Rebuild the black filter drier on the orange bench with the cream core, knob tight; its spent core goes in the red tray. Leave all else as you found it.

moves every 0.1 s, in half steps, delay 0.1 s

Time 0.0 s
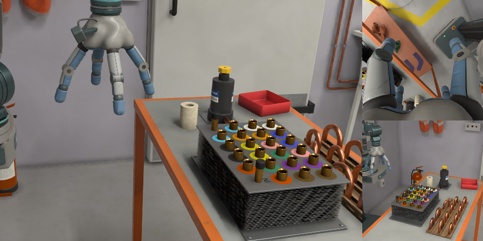C523 R465580471500600500461500592160t500407658i593500658m500593658r407500658e397524492

hold
R500494500
R500480500e500482500
R500464500e500464500
R500450500e500454500
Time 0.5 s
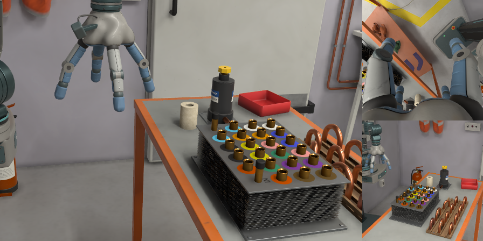C523 R465577471500600500461500592160t500407658i593500658m500593658r407500658e397523492

R500448500e502456502
R500450502e502458502
R500462500e500458498
R500480500e500466496
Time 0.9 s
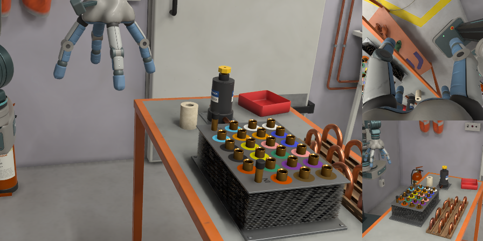C523 R465566471500600500461500592160t500407658i593500658m500593658r407500658e397511492

Re500484498
hold
hold
hold
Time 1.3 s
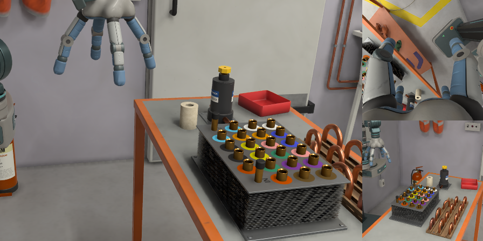C523 R465566471500600500461500592160t500407658i593500658m500593658r407500658e396509492

hold
B502500499
B509500497
B522500493
B536500488
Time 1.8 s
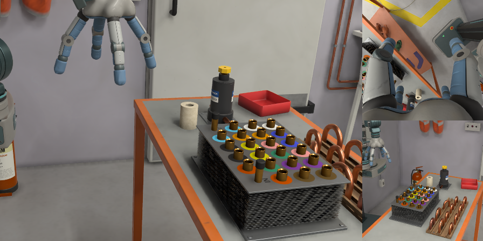C523 R467565472500600500462500592160t500407658i593500658m500593658r407500658e400509493

B547499484
B555499481
B559499481
B559499482
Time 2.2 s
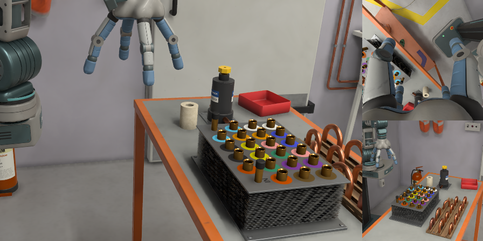C523 R482565474500600500466500594160t500407658i593500658m500593658r407500658e414509498

B557499482
B551499484
B541499487
B529500491
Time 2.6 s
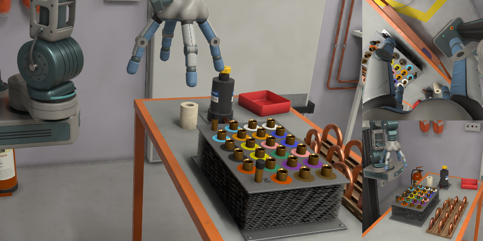C523 R505566476500600500471500596160t500407658i593500658m500593658r407500658e440509504

B516500496
hold
hold
hold
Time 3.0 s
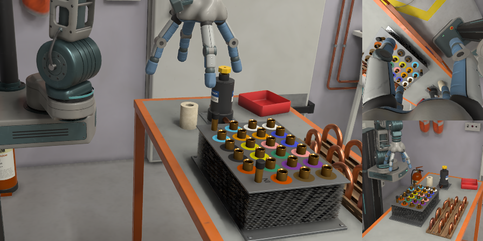C523 R510566476500600500472500596160t500407658i593500658m500593658r407500658e444509505

hold
hold
hold
E500502
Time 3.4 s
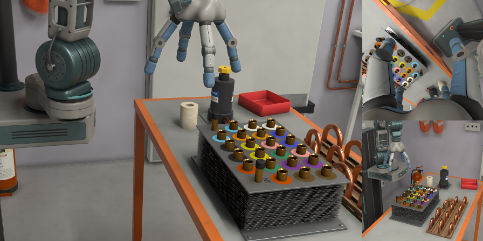C523 R509566476500600500472500596160t500407658i593500658m500593658r407500658e444509505

E504518
E509544
E513567
E514572
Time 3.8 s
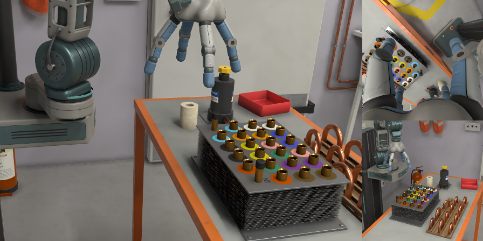C523 R509566476500600500472500596160t500407658i593500658m500593658r407500658e444509505

E511554
hold
hold
hold
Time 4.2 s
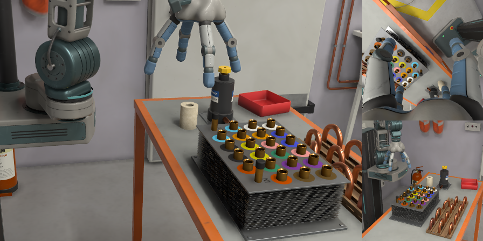C523 R509566476500600500472500596160t500407658i593500658m500593658r407500658e444509505

hold
hold
hold
R504500518500524500500t500502500i498500500m500498500r502500500e492502488
R508500540500552500500t500512500i488500500m500488500r512500500e486502480
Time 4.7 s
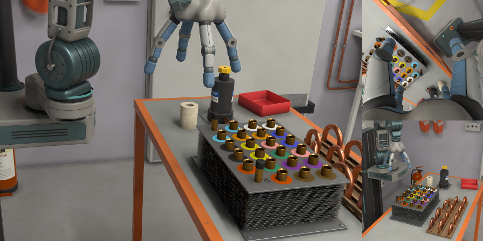C523 R510566477500600500478500598160t500407658i593500658m500593658r407500658e443509504

R512500562500580500500e488504484
R516500578500600500500t500511500i489500500m500489500r511500500e496504496
R520498590500612500500t500511499i490500499m500490499r510500499e504502510
R520496592500618500500t500511500i489500500m500489500r511500500e510498524
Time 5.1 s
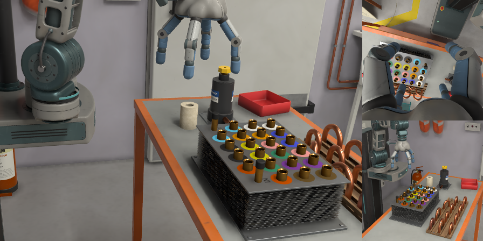C523 R512566490500600500535500594142t500420658i581500658m500581658r419500658e441510502

R520496594500620500500t500511500i489500500m500489500r511500500e516496530
R522496594500622500500t500512500i489500500m500489500r511500500e524498530
R520496594500622500500t500511500i489500500m500489500r511500500e532500528
R518500594502620500500t500511500i489500500m500489500r511500500e540502526
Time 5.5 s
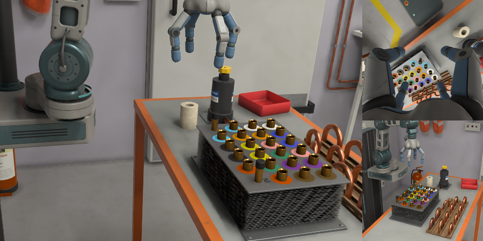C523 R516566510500600500595500532114t500434658i568500658m500568658r432500658e444509508

R520504594502620500500t500512500i489500500m500489500r511500500e548508532
R520510592502620500500t500511500i489500500m500489500r511500500e554512540
R520516592500620500500t500505500i489500500m500489500r511500500
R518524592500622502500t500504500i495500500m500495500r505500500
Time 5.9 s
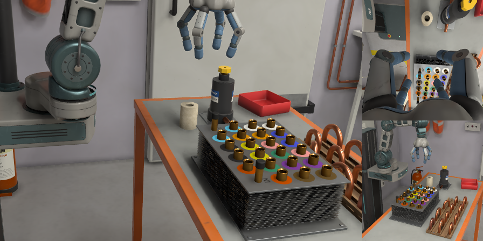C523 R520568530500600500585500448088t500448658i556500658m500556658r444500658e454511515

R520528594502622500500t500501500i499500500m500499500r501500500e556530558
R520532594500620500500t500506499i494500499m500494499r506500499
R518532592500620500500t500501500i498500500m500498500r502500500
R520528594500620500500t500504499i493500499m500493499r507500499
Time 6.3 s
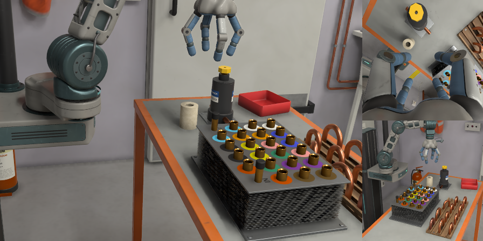C523 R524574549500600500513500401079t500452657i550500658m500550658r450500658e466517528

R520522592500620500500t500498500i501500500m500501500r499500500e532522554
R518514590500620498500i501500500m500501500r499500500e516516542
R514508576500604498500e510512530
R514504562500580498500i501500500r499500500e506510524
